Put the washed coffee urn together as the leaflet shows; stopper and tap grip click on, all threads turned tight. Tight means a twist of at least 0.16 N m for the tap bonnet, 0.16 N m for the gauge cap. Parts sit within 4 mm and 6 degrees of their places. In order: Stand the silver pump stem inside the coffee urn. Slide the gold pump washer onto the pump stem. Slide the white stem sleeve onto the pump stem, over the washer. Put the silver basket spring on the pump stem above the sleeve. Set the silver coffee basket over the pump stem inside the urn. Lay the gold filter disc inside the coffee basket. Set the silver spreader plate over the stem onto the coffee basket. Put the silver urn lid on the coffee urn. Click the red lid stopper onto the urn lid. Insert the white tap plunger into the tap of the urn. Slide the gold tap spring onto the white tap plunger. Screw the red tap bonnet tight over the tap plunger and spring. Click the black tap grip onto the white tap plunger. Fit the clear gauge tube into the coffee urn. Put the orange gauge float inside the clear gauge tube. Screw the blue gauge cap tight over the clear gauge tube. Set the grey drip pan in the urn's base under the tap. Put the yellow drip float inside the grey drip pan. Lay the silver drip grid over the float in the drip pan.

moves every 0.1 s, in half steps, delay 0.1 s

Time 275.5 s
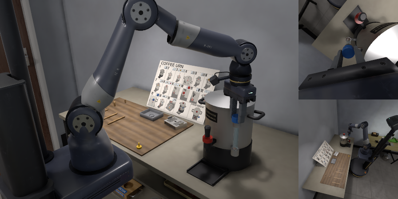C522 R568604461500600501467499594040e492511452

hold
hold
R500498498498476499500
R500498498500432500500
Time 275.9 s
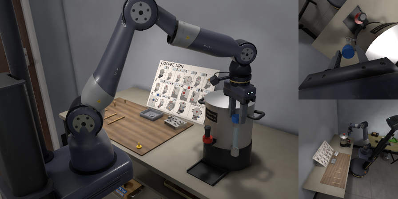C522 R568604461500600500465499594046e492511452

R500498500500400500500
R500498500500390500500
R498498500500388500500
R500500498500390500500
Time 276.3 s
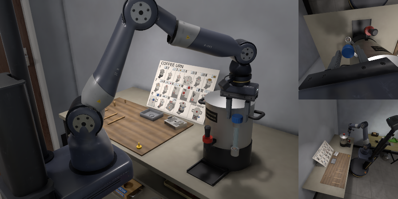C522 R568604461500600500412500547046e492511453

R500500498500388500500
R500500500500388500500
R500498500500390502500
R498498500500390502500
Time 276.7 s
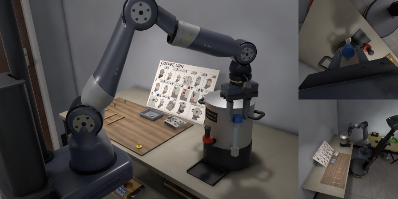C522 R569604461500600500406500465046e492511453

R498500500500390500500
R498498500500388500500
R500498500500390500500
R500500500500388500500
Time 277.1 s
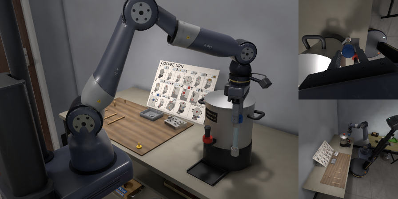C522 R568604461500600500463500407046e492511453

R498500500500390500500
R498498500500388500500
R498498499500388500500
R498500499500390500500
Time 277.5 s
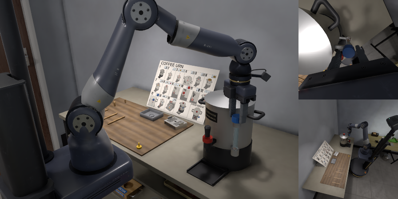C522 R568604461500600500552500415046e492511453

R498500500500388500500
R498498500500390500500
R498498499498390500500
R498500499498390500500
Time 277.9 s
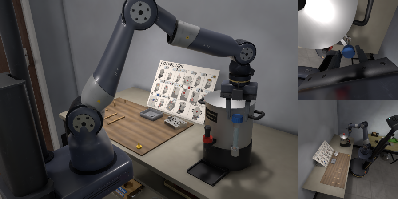C522 R568604461501600500596500472046e491511453

R498500500500390502500
R498500499500388502500
R500498498500390500500
R500498498500388500500
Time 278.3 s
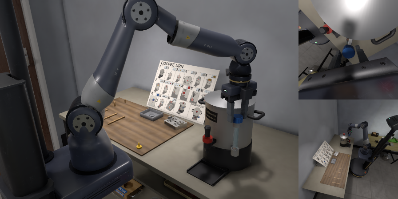C522 R568604461500600500586500552046e492511453

R498498500500388500500
R498500499500388500500
R500500498500414500494
R500500498500460500500
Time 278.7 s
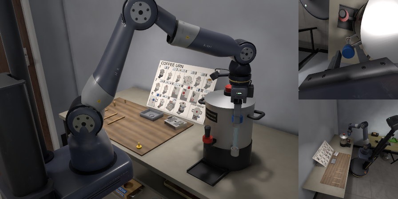C522 R568604461500600500521500598046e491511453

hold
R498498500502500500494
hold
R498498500500502500494
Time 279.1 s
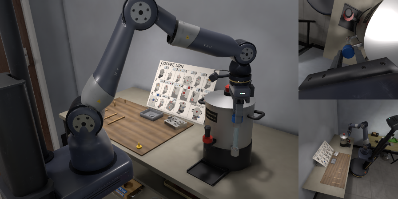C522 R568604461500600500511500599036e491511452

hold
R498498500500500500500
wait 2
R498498500500546500500
R498498500500592500500
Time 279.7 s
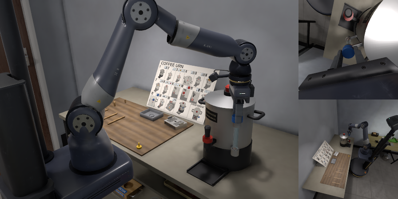C522 R568604461500600500515500599035e492511453

R498498500500610500500
R498498500500612500500
R498498500500610500500
R498498500500608500500
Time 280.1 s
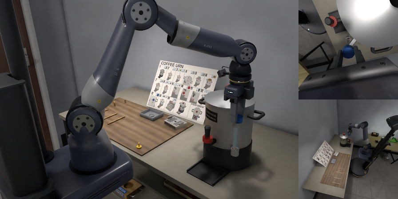C522 R568604461500600500582500557035e492511453

R498498500500612500500
R498498499500610500500
R498498499500612500500
R498498499500610500500
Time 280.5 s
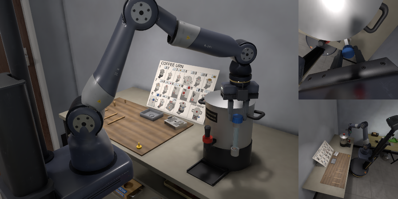C522 R569604461500600500599500487035e492511453

R498498499500614500500
R498498499498610500500
R498498499498612500500
R498498499500612498500
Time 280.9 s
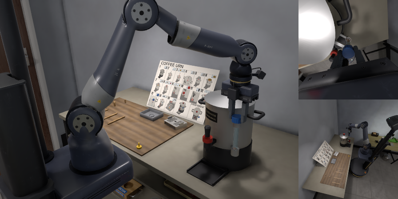C522 R569604461500600500548500412035e492511453

R496498499500610498500
R496498501500610500500
R496498501500610500500
R496498501500610500500
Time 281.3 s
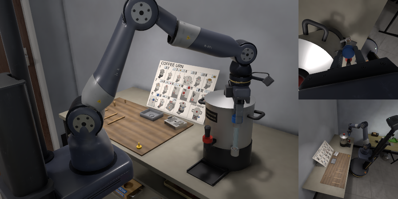C522 R569604461500600500477500403035e492511453

R496498501500610500500
R496498501500610500500
R496498501500608500500
R496498501500608500500
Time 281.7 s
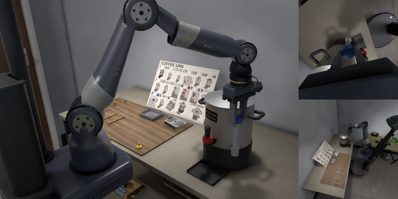C522 R569604461500600500412500452035e492511452

R496498501500610500500
R498498500500610500500
R498498500500610500500
R498498500500610500500
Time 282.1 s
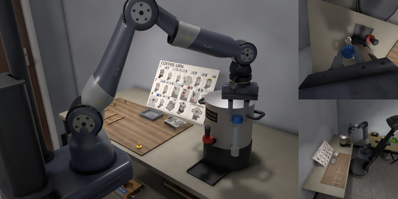C522 R568604461500600500409500542035e492511452

R498498500500610500500
R498498500500604500500
R498498500500566500500
R498498500500524500500
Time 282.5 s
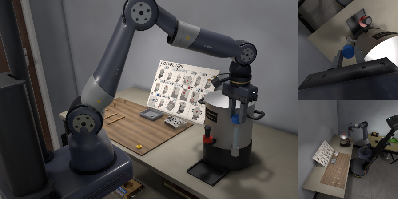C522 R568604461500600500463500593035e492511452

hold
hold
hold
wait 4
R498498499500500500511
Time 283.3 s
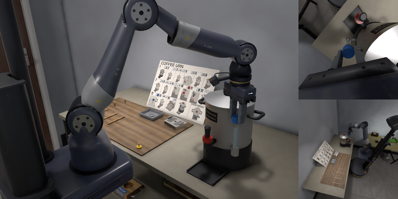C522 R568604461500600500467500594035e492511452

hold
hold
hold
R498498500500476500500
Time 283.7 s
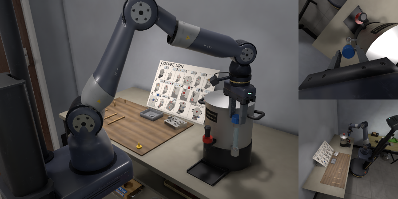C522 R568604461500600500467500594046e492511452

R500498500500432500500
R500498500500400500500
R500500498500392500500
R498500499500390500500
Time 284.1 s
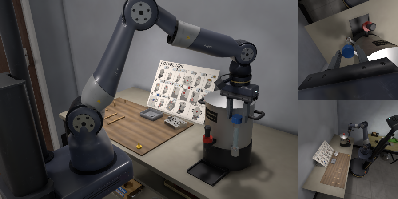C522 R568604461500600500417500555046e492511453

R498498500500390500500
R500498500500388500500
R500500500500388502500
R500500498500390502500
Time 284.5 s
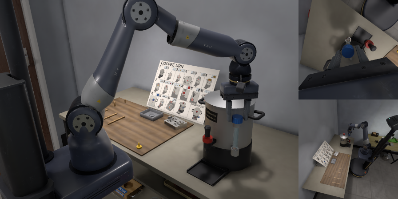C522 R568604461500600500403500475046e492511453

R500498500500390500500
R498498500500390500500
R498500500500388500500
R498500500500388500500
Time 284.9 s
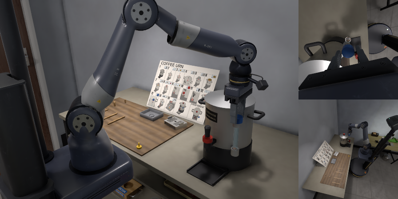C522 R568604461500600500444500417046e492511453

R498498500500388502500
R498498500500390502500
R500500500500390500500
R500500498500390500500
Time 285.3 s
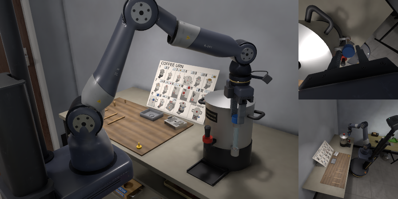C522 R568604461500600500534500406046e492511453

R498498499500390500500
R498498500500388500500
R498498500500390500500
R498500500500388500500
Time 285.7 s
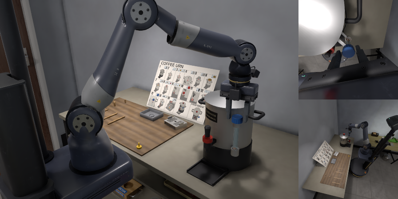C522 R568604461500600500588500453046e492511453

R498500499500390500500
R498498499500390500500
R498498499500390500500
R498500499500388500500
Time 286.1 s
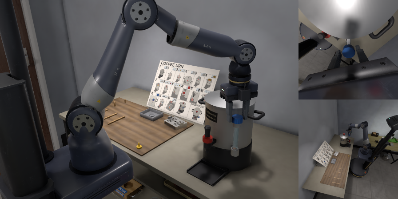C522 R568604461500600500590500543046e491511453

R498500499500390500500
R500498500500390500500
R500498500500390500500
R500500498500414500494
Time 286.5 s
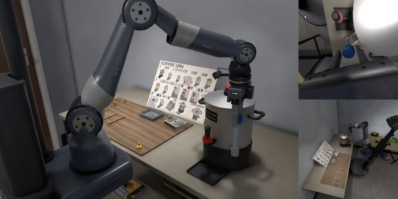C522 R568604461500600500539500592046e491511452

R498500499500458500500
R498498500500490500494
R498498500
R500498498500500500494
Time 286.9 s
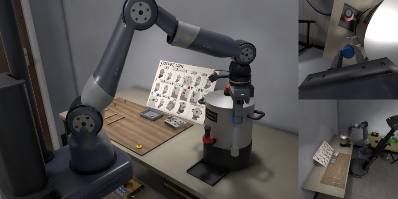C522 R568604461500600500511500599036e492511452

hold
hold
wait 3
R498498499500548500500
R498498500500594500500
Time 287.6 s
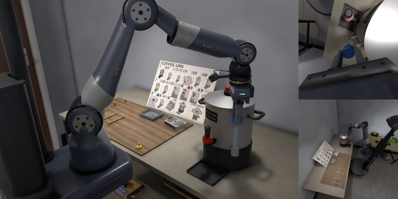C522 R568604461500600501511499599035e492511452

R498498499498608500500
R498498499498610500500
R498498499500612500500
R498498499500610500500
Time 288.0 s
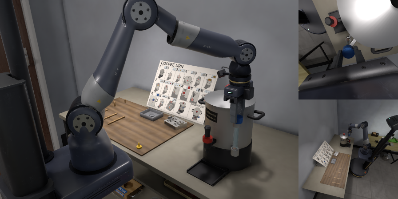C522 R568604461500600500582500557035e492511453

R498498499498612500500
R497498497498612500500
R497498497500610500500
R497498497500612500500
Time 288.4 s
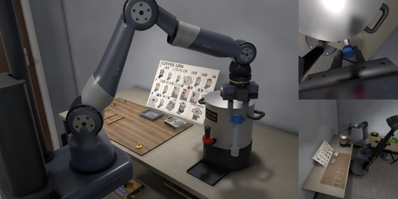C522 R569604461500600500597500477035e492511453

R495498497500612500500
R495498497500612500500
R495498497500612500500
R495498497500610500500
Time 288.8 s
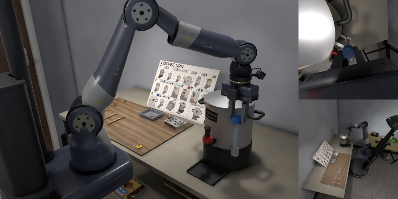C522 R569604461500600500557500418035e492511453

R496498499498610500500
R494498499498610500500
R494498499500612500500
R494498499500612500500
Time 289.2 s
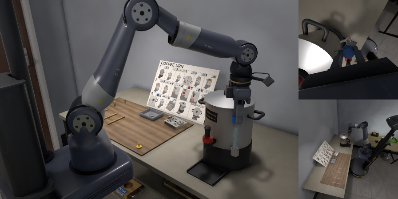C522 R569604461500600500478500402035e492511452

R494498499500612500500
R494498501500610500500
R494498501500612500500
R496498501500612500500
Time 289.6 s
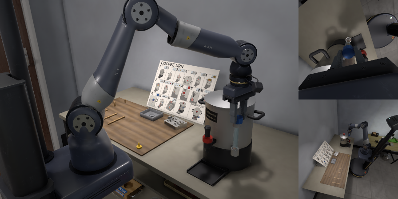C522 R569605460500600500408500460035e492511452

R496498501500612500500
R496498501500612500500
R496498501500612500500
R496498501500610500500
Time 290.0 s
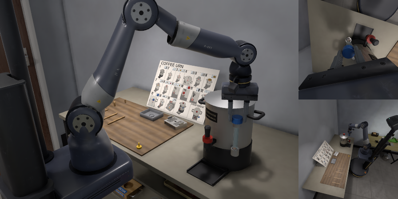C522 R568605460500600500409500542035e492511452

R498498500500608500500
R498498500500604500500
R498498500500564500500
R498498500500524500500
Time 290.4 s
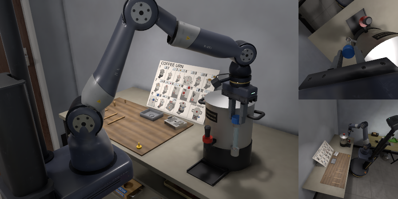C522 R568605461500600500463500593035e492511453

hold
hold
R498498500500500500511
hold
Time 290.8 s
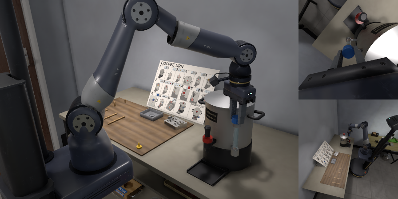C522 R568605461500600500467500594035e492511453

hold
hold
R500500498500492500500
R500500498500452500500
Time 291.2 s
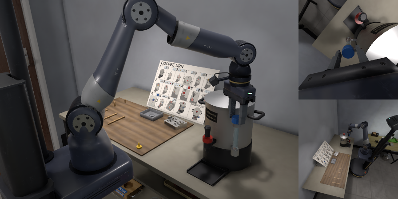C522 R568605461500600500465500594046e492511453

R500500498500408500500
R500498500500388500500
R500498500500386500500
R498498500500382502500
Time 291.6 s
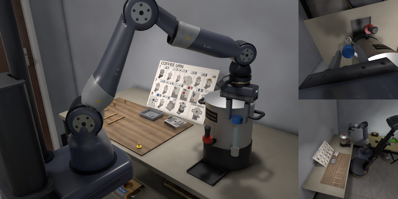C522 R568605461500600500415500553046e492511453

R498500499500384502500
R500500500502382500500
R500498500502384500500
R498498500500382500500
